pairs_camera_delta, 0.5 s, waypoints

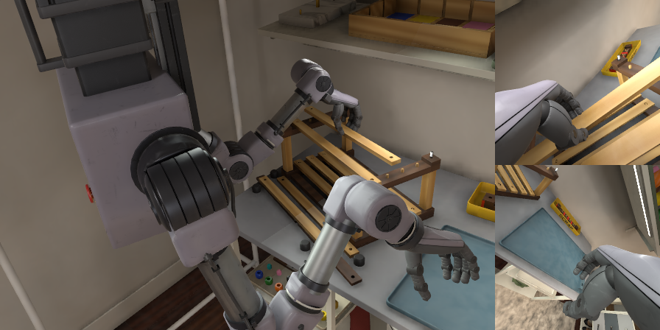R 338 209 818, 31 92 23, 82 -38 42, 52, tips 15 13 125, 24 80 126, 5 80 126, -14 80 122, -35 81 110. L 296 -105 1366, 17 87 47, -91 31 -25, 24, tips 15 -27 124, 22 -67 125, 5 -67 126, -12 -66 122, -31 -62 109. Base. Camera 924, -11 -84 -54

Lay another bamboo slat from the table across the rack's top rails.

R: position x=+0 y=+0 z=+0 rotation rx=+0.0 ry=+0.0 rz=+0.1 grip=+1 thumb thumb_x=+0 thumb_y=+0 thumb_z=+0 index index_x=+0 index_y=+0 index_z=+0 middle middle_x=+0 middle_y=+0 middle_z=+0 ring ring_x=+0 ring_y=+0 ring_z=+0 little little_x=+0 little_y=+0 little_z=+0 | L: position x=+41 y=+5 z=+23 rotation rx=+0.4 ry=+0.1 rz=-0.5 grip=-15 thumb thumb_x=+2 thumb_y=-24 thumb_z=-8 index index_x=-1 index_y=+13 index_z=-4 middle middle_x=+0 middle_y=+8 middle_z=-3 ring ring_x=+0 ring_y=+4 ring_z=-2 little little_x=+0 little_y=+0 little_z=+0 | base forward=+0 left=+0 turn_left=+0.0
